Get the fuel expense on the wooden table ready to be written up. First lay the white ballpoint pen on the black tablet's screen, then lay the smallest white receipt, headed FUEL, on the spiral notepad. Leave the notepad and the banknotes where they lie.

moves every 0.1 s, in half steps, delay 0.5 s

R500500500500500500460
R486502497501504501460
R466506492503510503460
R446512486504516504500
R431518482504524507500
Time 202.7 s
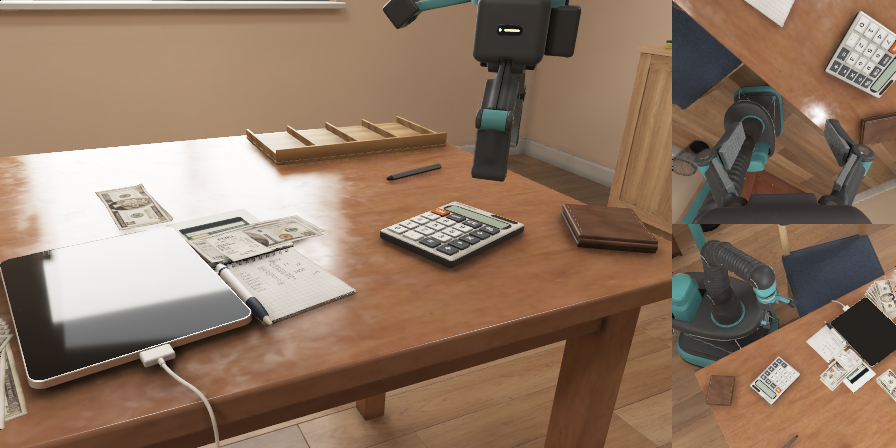C523 R535536369500600500535500594096e585526302

R425522479506530508460
R428522482507532510460
R432522484507532510478
R435524484506532511500
R435526484506532511500
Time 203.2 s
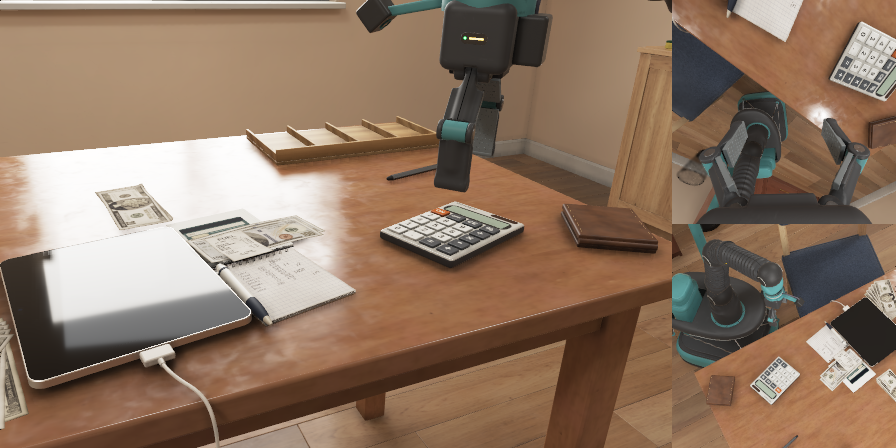C523 R526538367498600503543498590085e584526301

R432530484507532510500
R429538484506530508500
R428546485506528508500
R439546491504520507500
R458542495
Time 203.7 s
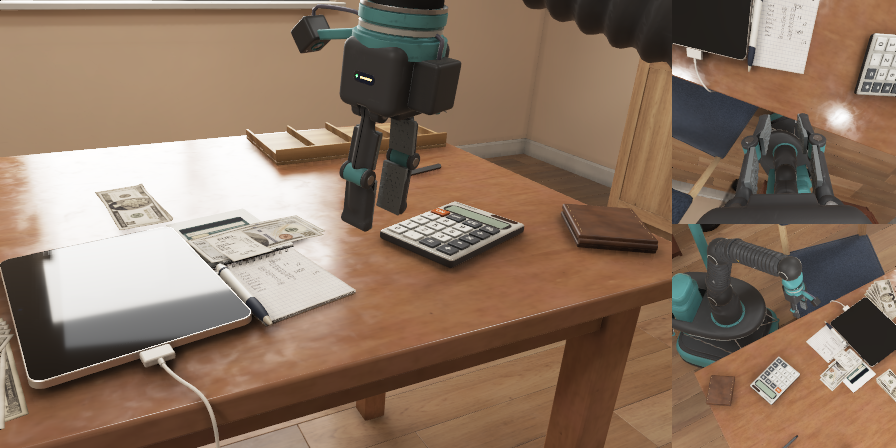C523 R507544362492599510568498573035e580527299

R476528499
hold
R500500500
R501500501
R501500501500500500483
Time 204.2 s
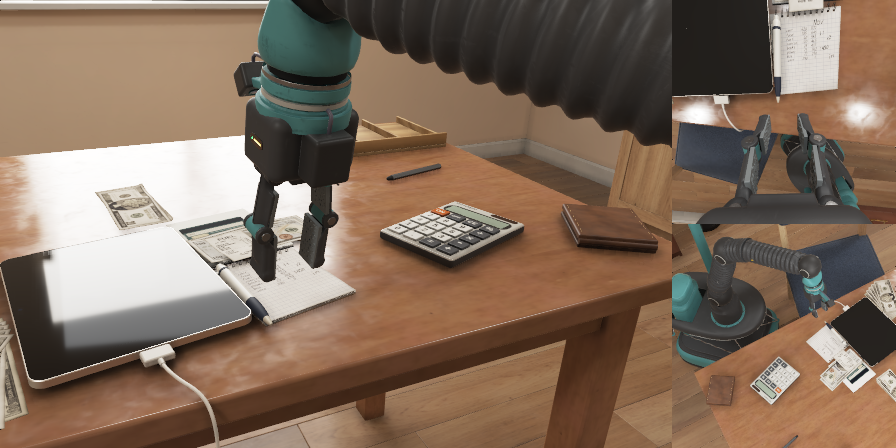C523 R490555358489598517583500555035e574528298

R499512504
R496532507
R493546510
R494550509
R497540506
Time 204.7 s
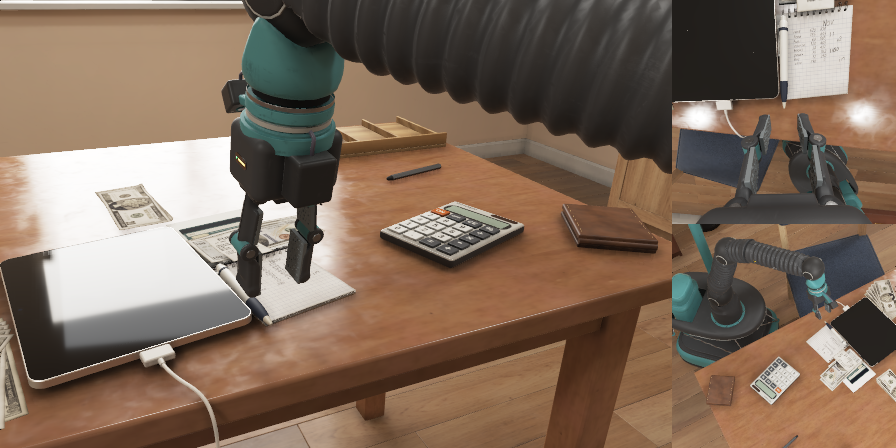C523 R488558358488598517583500556035e573528299

R499524501
R503510503
R510506507
R514500511
R513500515
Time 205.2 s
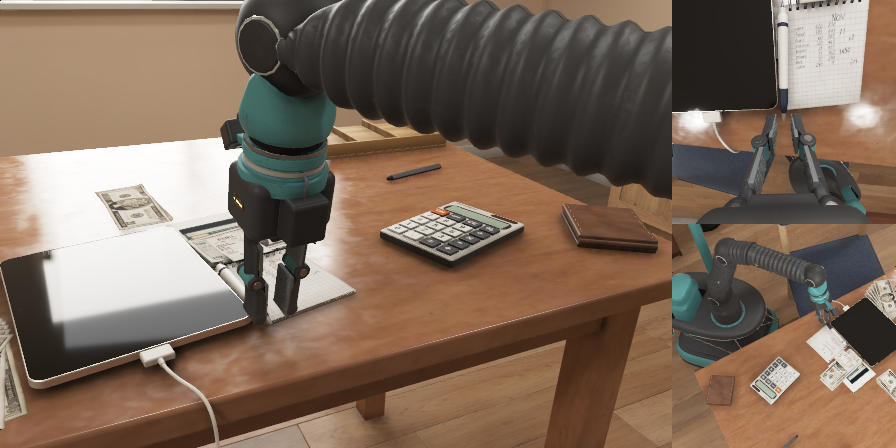C523 R487568360489598517583500556018e573528299

R503500523
R489500531
R482500533
R483500526
R489500514
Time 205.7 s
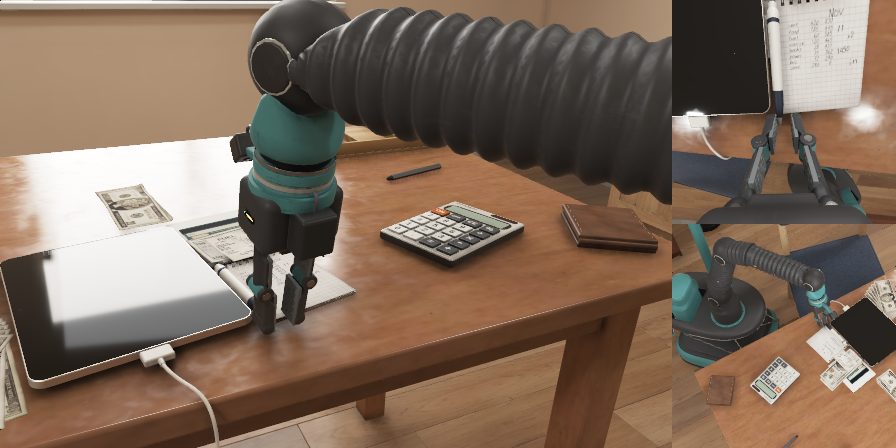C523 R489570362488598517583500556018e574528299

hold
R499500501
R500500500501500501490
hold
R500498500500500500500
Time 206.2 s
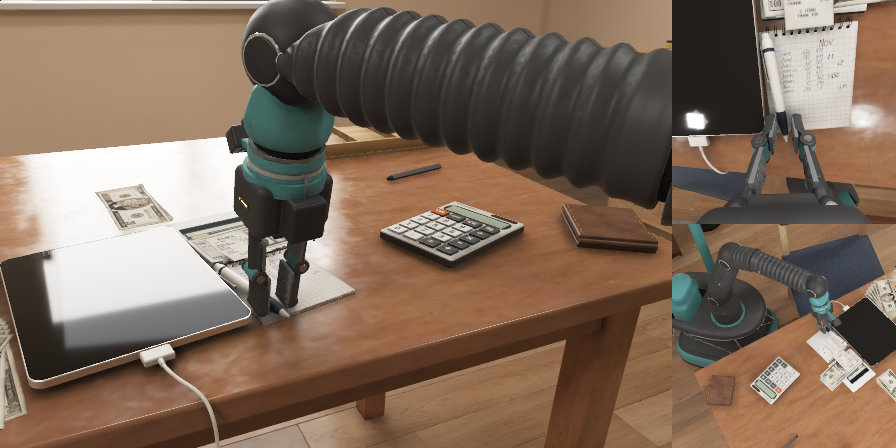C523 R486570369489598517583500556018e570530303

R500500500
hold
hold
R500498500500500500496
R499490501
R497480500
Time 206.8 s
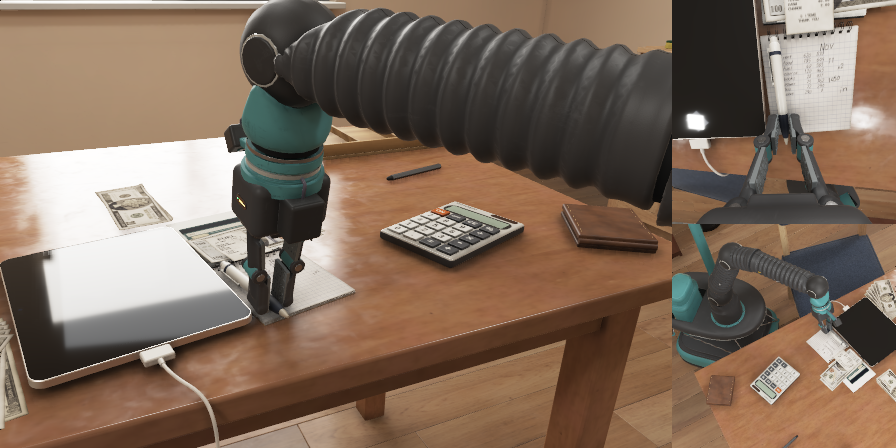C523 R485570369488598517583500556011e569531304

R494476500
R493476499
R494486500
R497496500
hold
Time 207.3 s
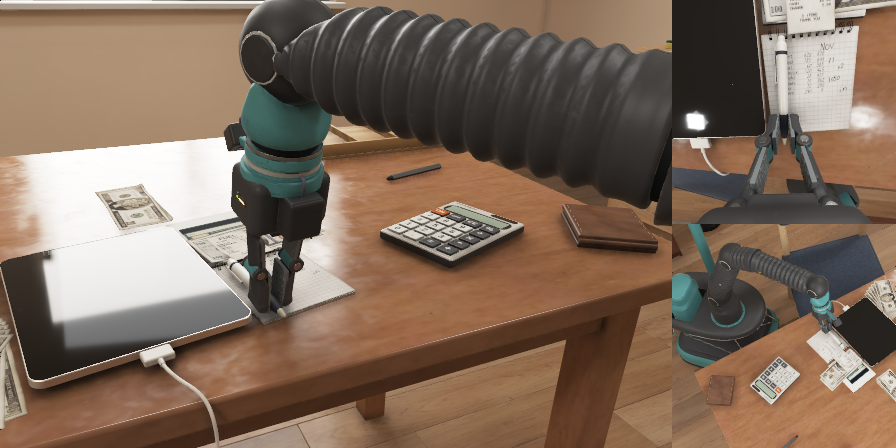C523 R485570369488598517583500556011e569531304

hold
R477496497
R452492498
R425494496
R411498494
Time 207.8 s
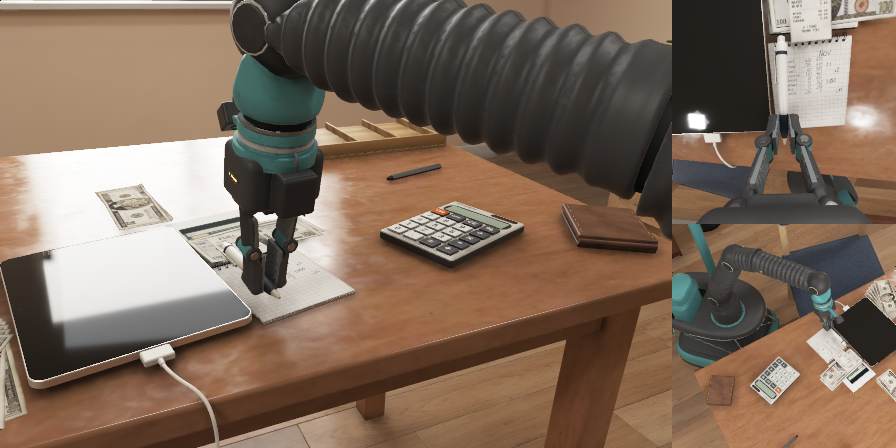C523 R484565369488598517583500556011e567532305

R414512494
R431520496
R458520500
R480516503
R493508501
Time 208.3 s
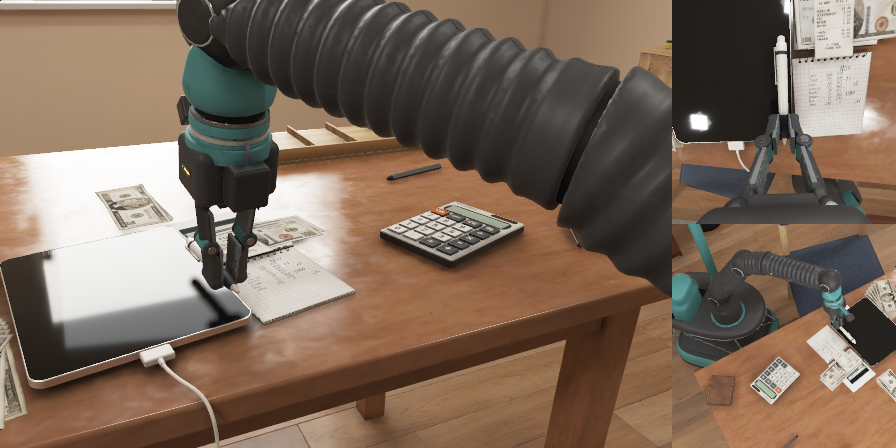C523 R472564369489598517583500556011e558537309

R497504500500500500510
R500500500500500500507
hold
hold
hold
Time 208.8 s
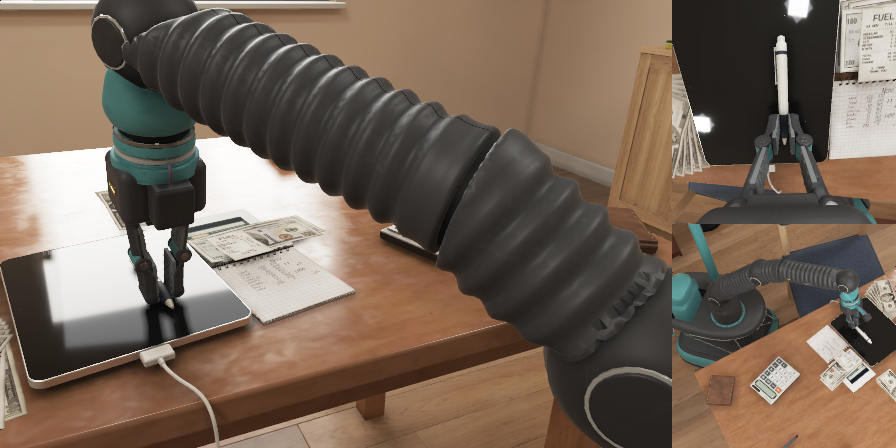C523 R459568368488598517583500556011e544547314

hold
hold
hold
R510480507500498500540
R521460521501498501540
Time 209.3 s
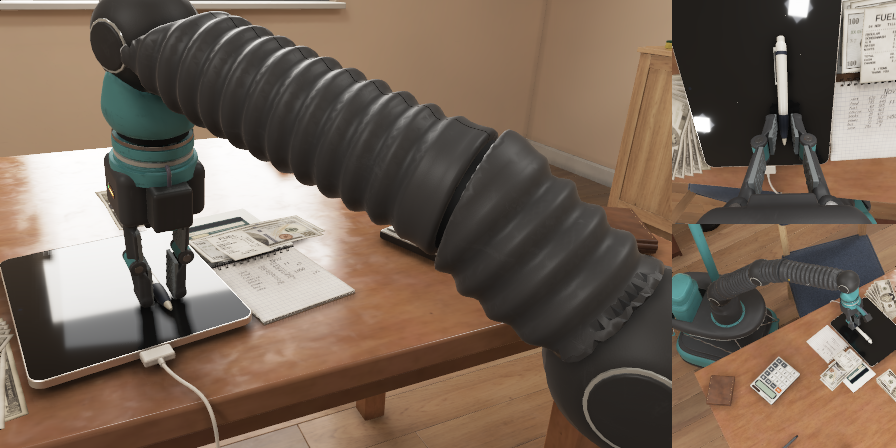C523 R459568368488598517583500555018e543548314

R539460552503498503540
R549474579503494503540
R556488594504494501540
R555500593506494503530
R546506576
R533506555501498501500
R516504530
hold
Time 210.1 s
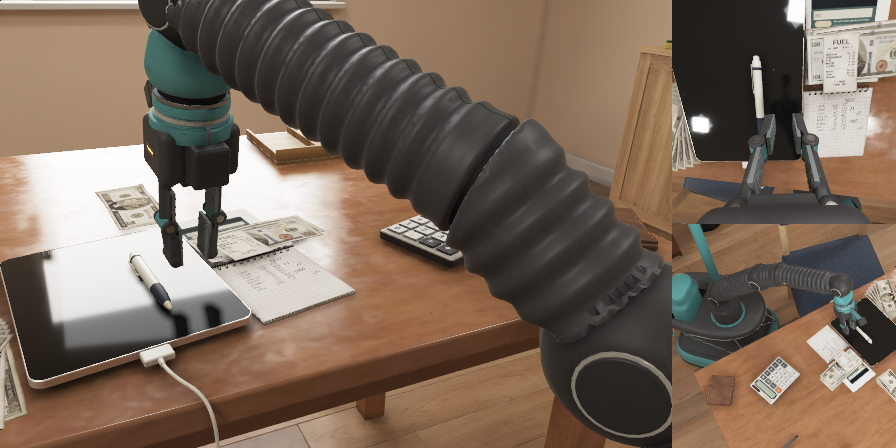C523 R467561379486597518582501558029e545549319

hold
hold
hold
hold
R496516507
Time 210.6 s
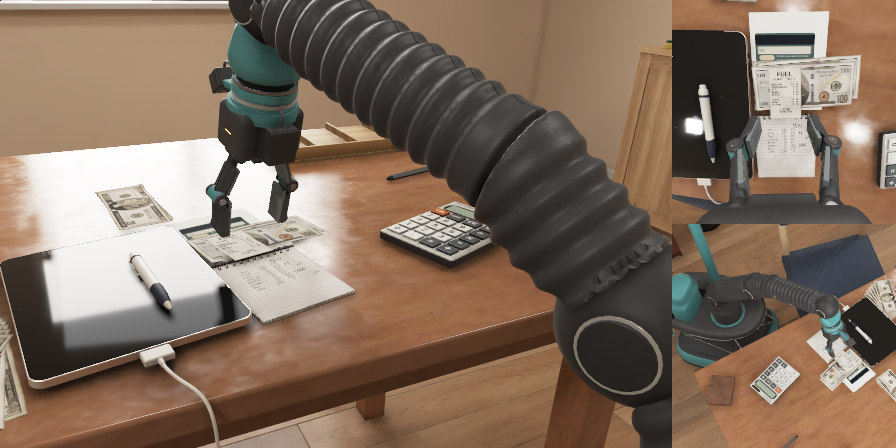C523 R477562396484597520580501560059e550550327

R490530516
R489538517
R490536513
R496526507
R500516503
hold
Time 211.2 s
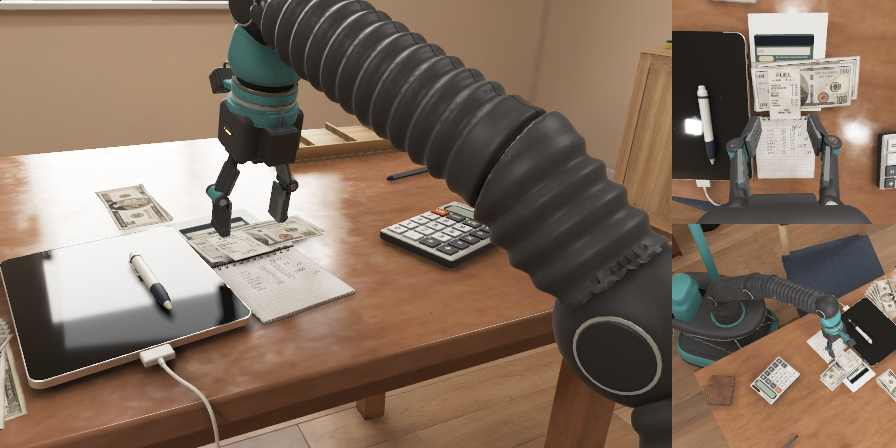C523 R477563397484597520580500560059e550550327

hold
hold
R500500500500502500486
hold
hold
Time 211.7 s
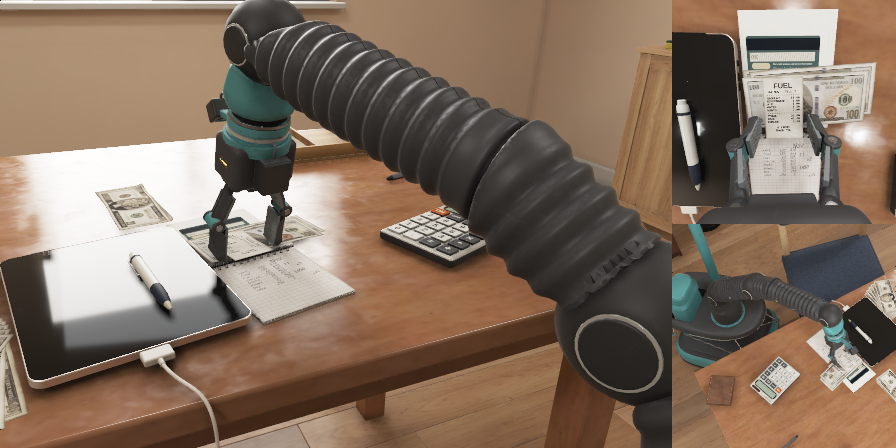C523 R475571400484597520580500560059e550550327

hold
hold
hold
R500498500500500500497
R500490500
R501486496
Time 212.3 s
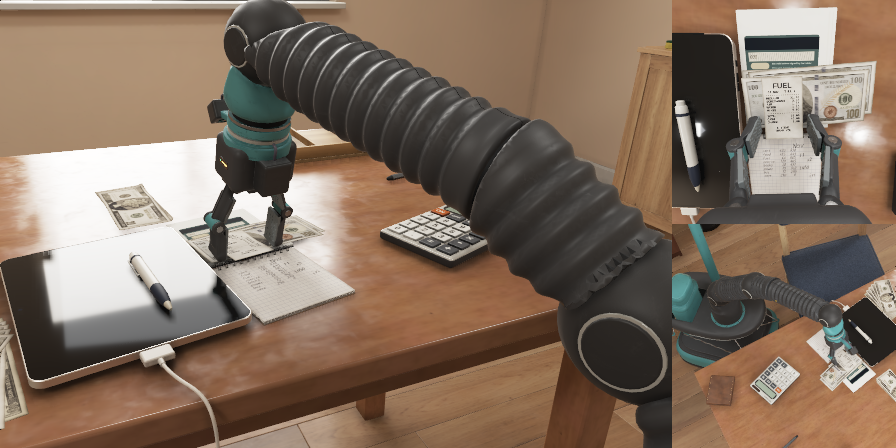C523 R475571400485597520580500560059e550549327

R506484491
R506484491
hold
hold
hold
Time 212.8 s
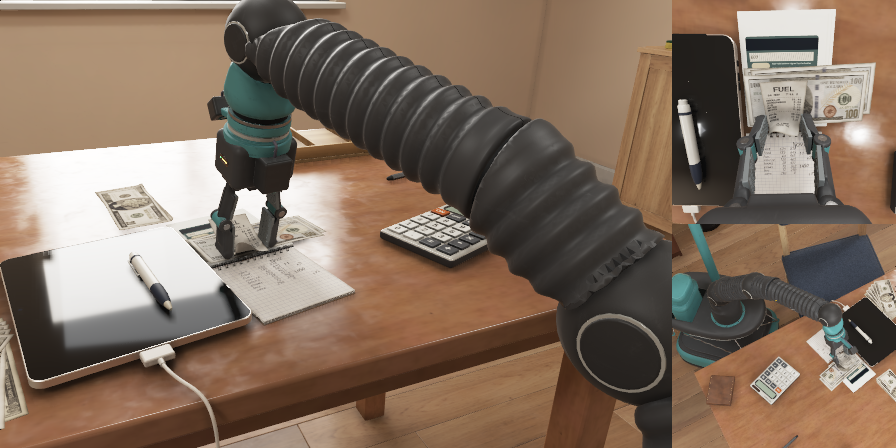C523 R475570400484597520580500560043e550550327

R514498480
R528496460
R542494443
R546504439
R546508439500502500500
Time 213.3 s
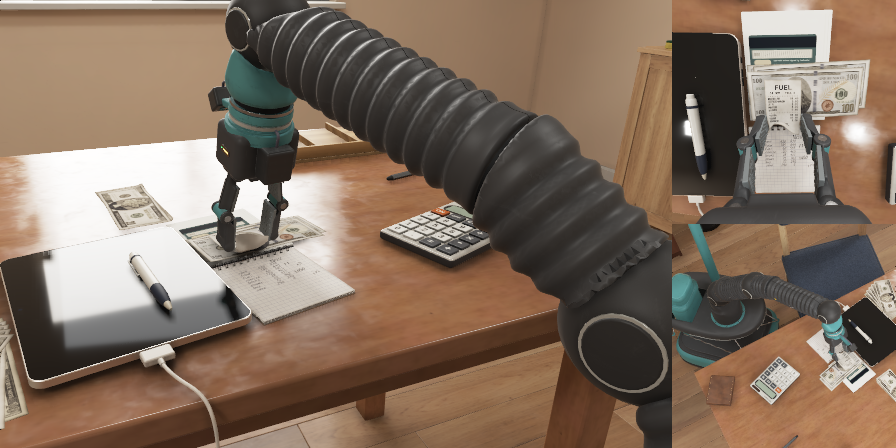C523 R476567398484597520580500560043e550549327

R539514446
R527514462
R515512479
R506508491
R503502497500500500503
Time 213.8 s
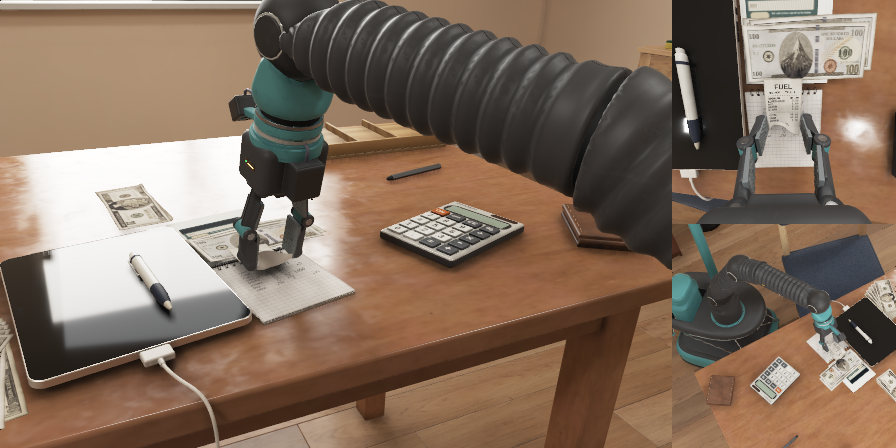C523 R485568386484597521580500560043e563537314

R500500500
hold
hold
hold
hold
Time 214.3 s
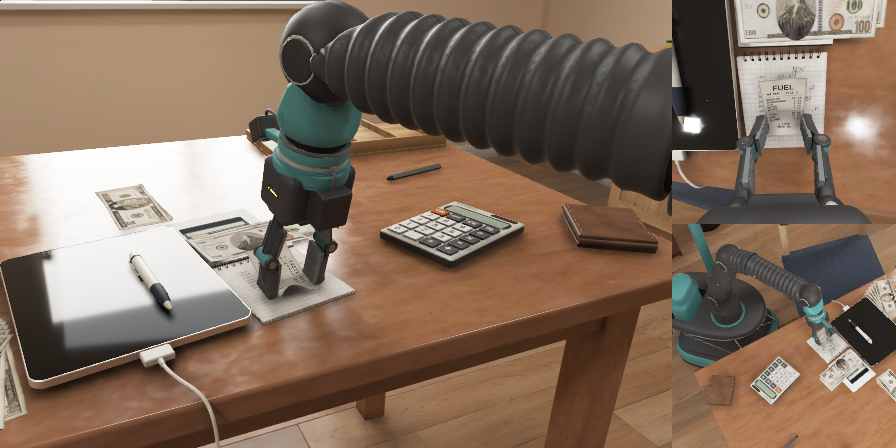C523 R490571379485597521581500559043e572530305

hold
R500500500500500500515
hold
hold
hold
R501490499
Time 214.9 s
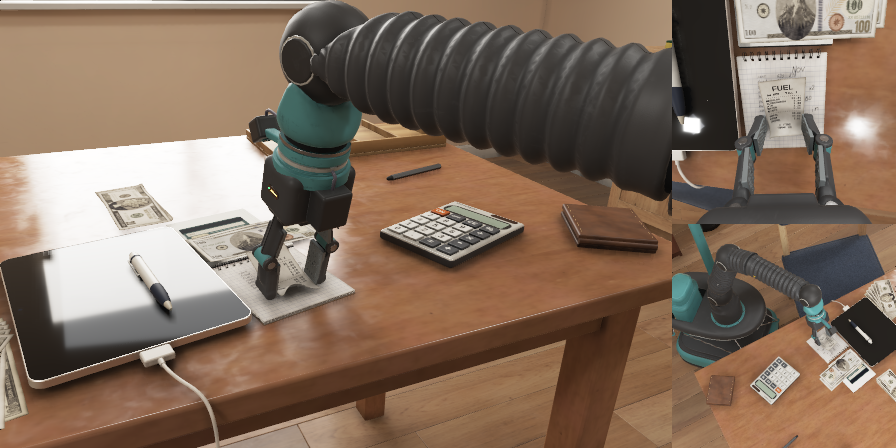C523 R490571379484597521581500559046e572530305

R503474497
R511456491500500500536
R522442483
R534438471
R542442466
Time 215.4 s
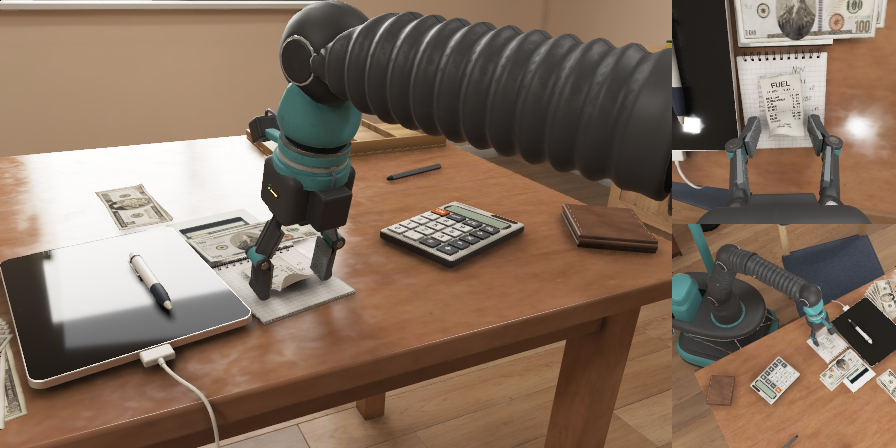C523 R490571379484597521581500559061e572530305

R541454467
R531464474
R518478484
hold
R501498499
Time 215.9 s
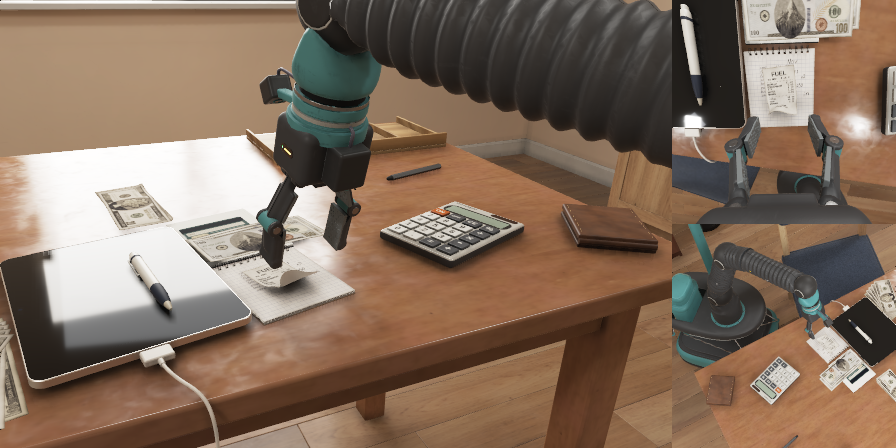C523 R494559375484596521581500559066e575529303

hold
hold
R492502509500486497460
R485504516499470493460
R482508519499466493460
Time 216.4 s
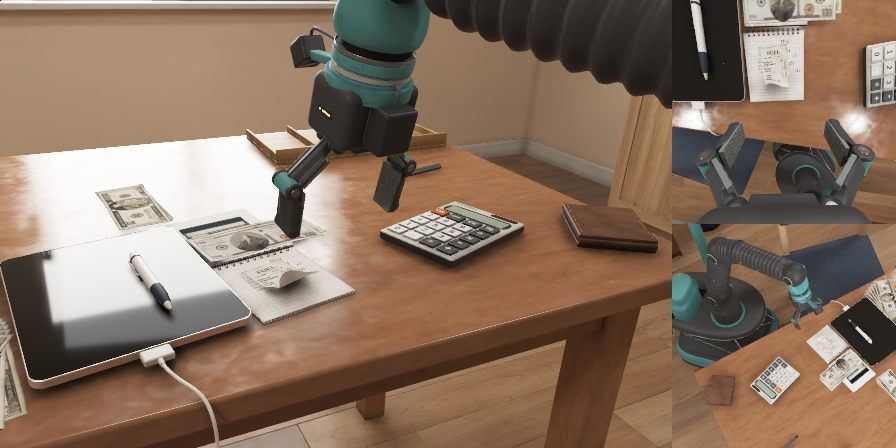C523 R501551369484597521581500559096e580527298

R483508517497466494500
R485506516497466494460
R486506514499466493460
R487506513499464493460
R487508513497464494460
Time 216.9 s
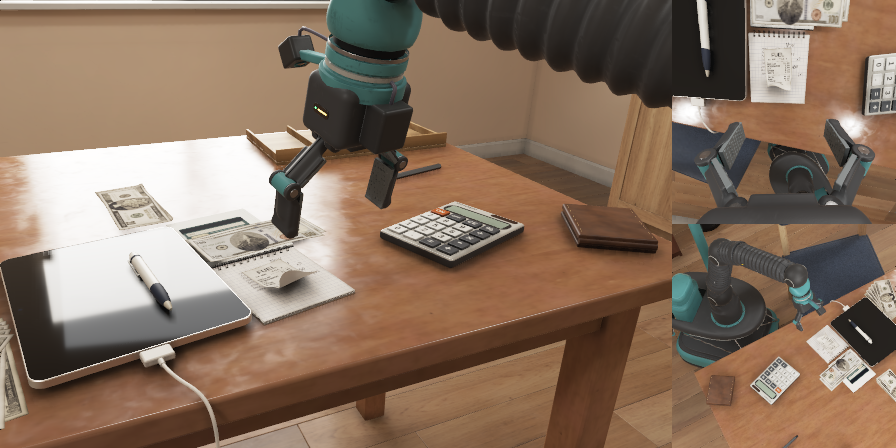C523 R500551371485597519574499567096e577528301

R489508511497466494460
R487506510500466494468
R487506510499466493500
R489508511499466493500
R489510511497466494500
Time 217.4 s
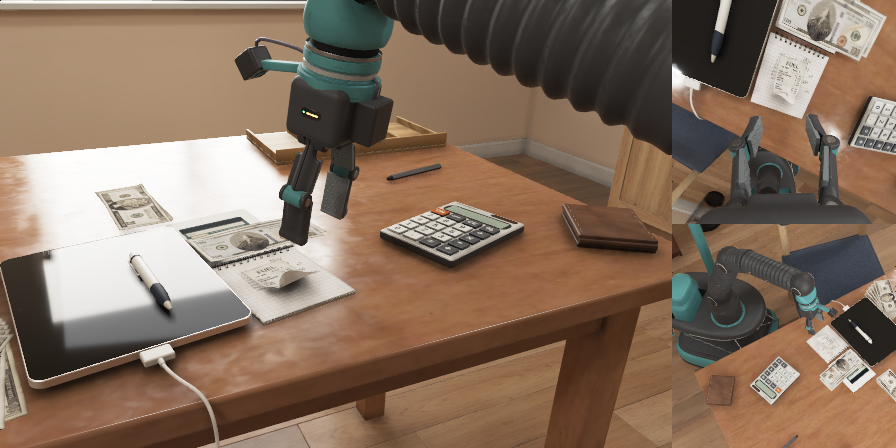C523 R495553375486598512548496587055e571531308

R490510510497466494500
R490512510499466493500
R490512510499464493500
R490512510499464493500
R490514510499466493500
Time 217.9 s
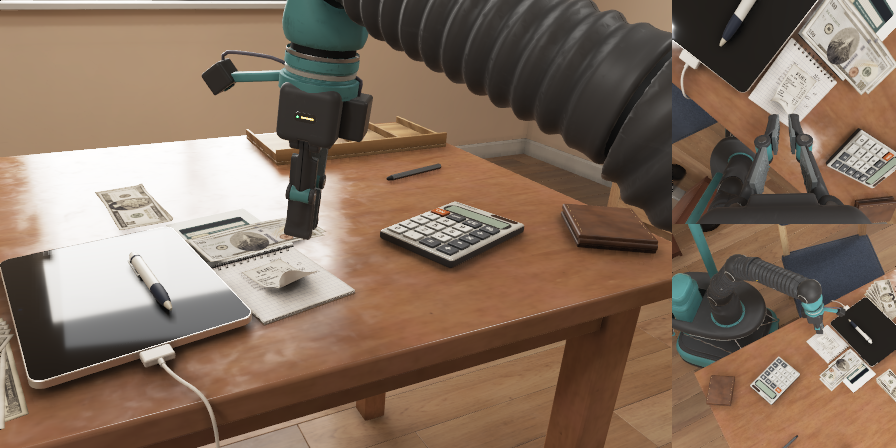C523 R492555378489599506518496598012e564536315

R492514509497466494500
R492516509497466494500
R492520509499466493500
R492524509499466493500
R493528507499472496500
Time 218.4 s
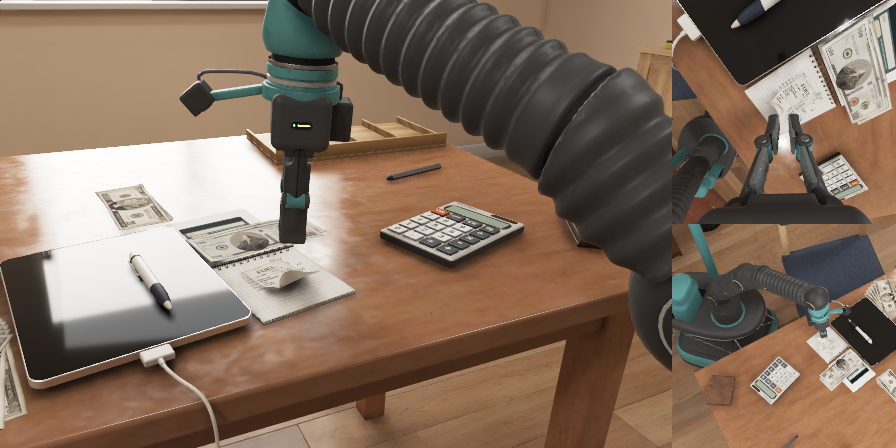C523 R490558381494600501485498599012e557542321

R493532507500480497500
R496530504500488497500
R497526503
R499520501
R500516500501500501509
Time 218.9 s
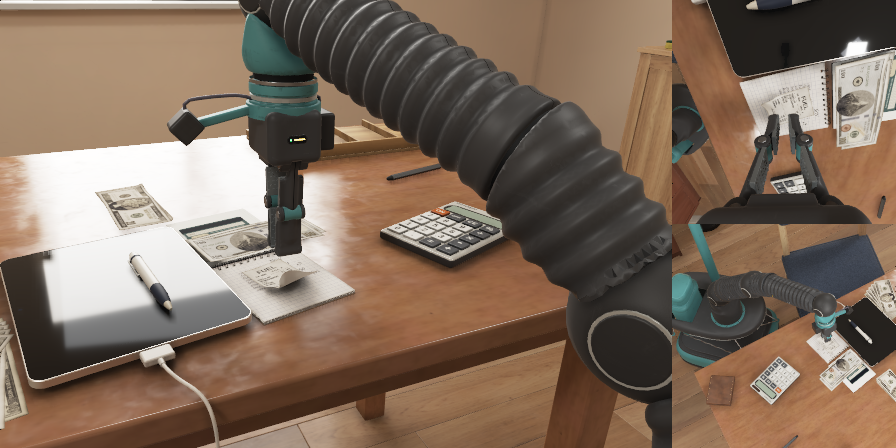C523 R487562383500600498454502589012e551549326

hold
R500502500
hold
hold
hold
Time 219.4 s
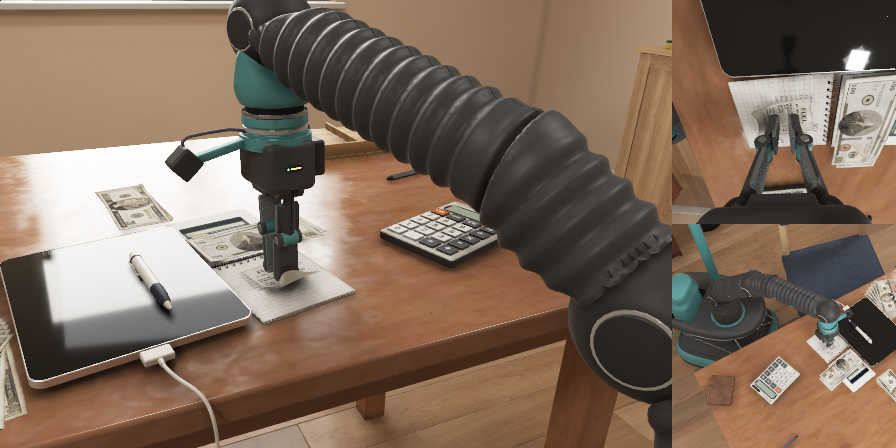C523 R486570384502600498446503584012e552548325

R500500500499500499510
R501500496
R504502493500500500510
R507502490501500501500
R507500490
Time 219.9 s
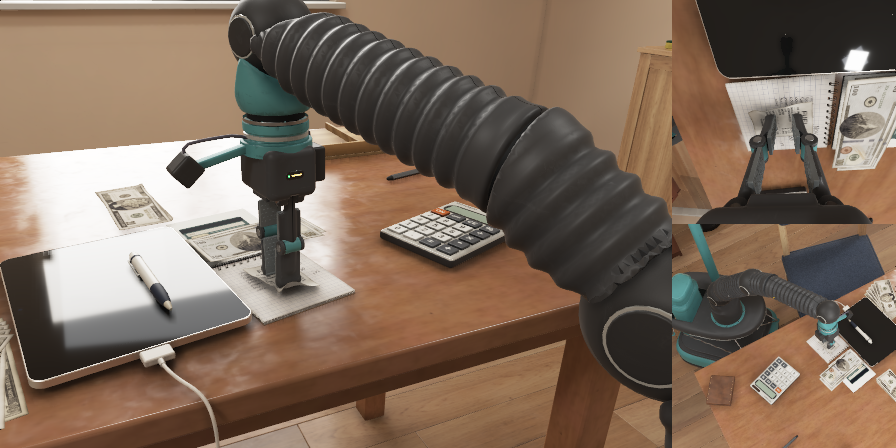C523 R486571384501600498445502584021e553547325

R506500491501500501500
R506502491
hold
hold
hold
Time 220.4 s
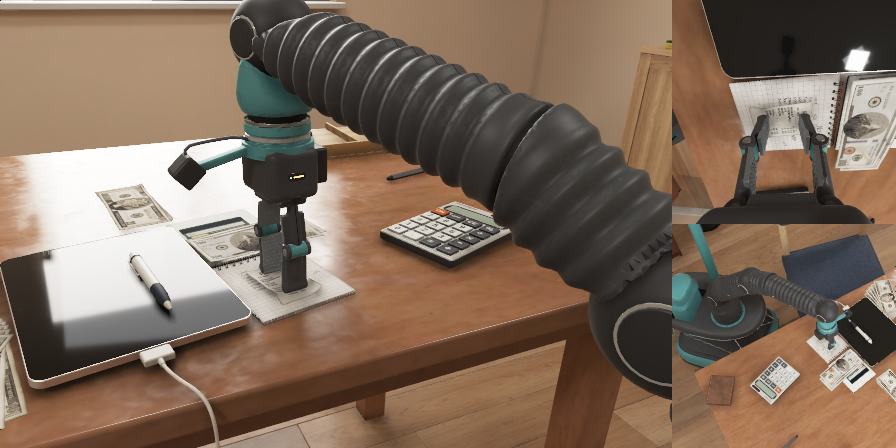C523 R487571383501600498445502584039e554545323

R501486499
R506468494500500500540
R518452484500500500540
R532444473500500500540
R545446463500500500540
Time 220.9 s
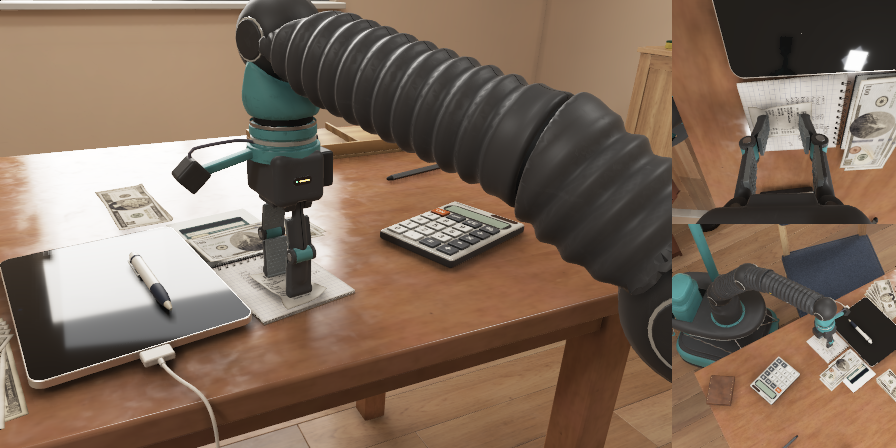C523 R488571381501600499445501584039e556543321

R552456459500500500540
R545466463500500500535
R531474474
R515486487
hold
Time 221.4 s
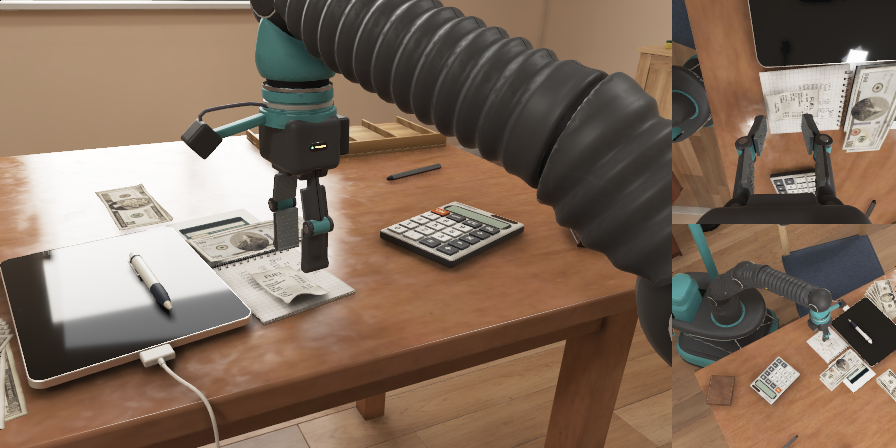C523 R493561377501600499445501584053e558541319

hold
hold
hold
hold
hold
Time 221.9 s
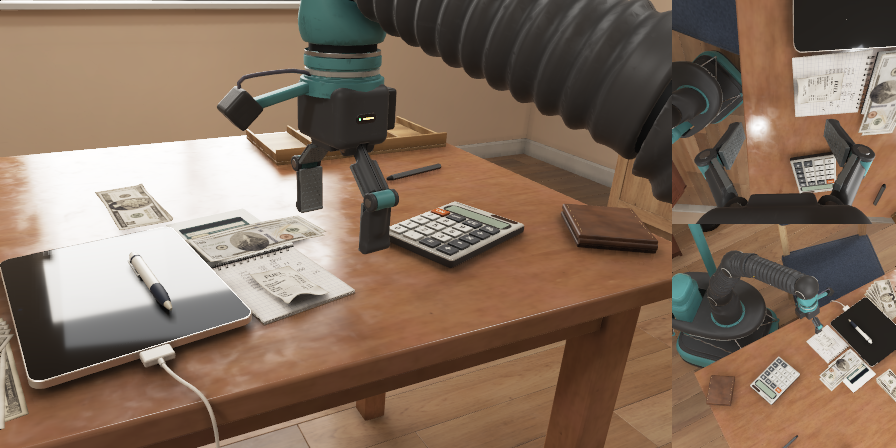C523 R502554370500600499445501584096e567534311

hold
hold
hold
hold
hold
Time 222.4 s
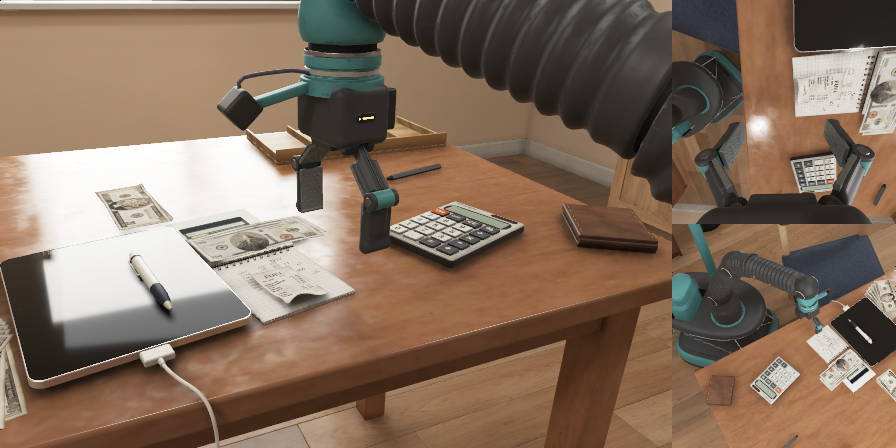C523 R502554370501600499445501584096e567534311

hold
hold
hold
hold
hold
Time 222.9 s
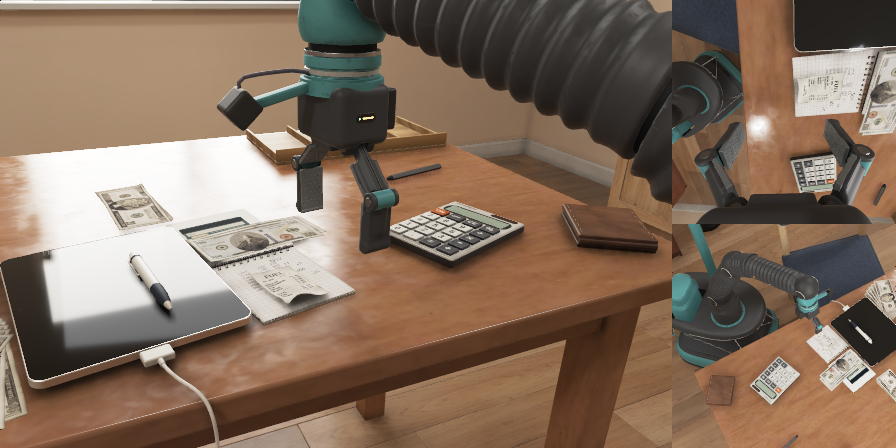C523 R502554370501600499445501584096e567534311

done
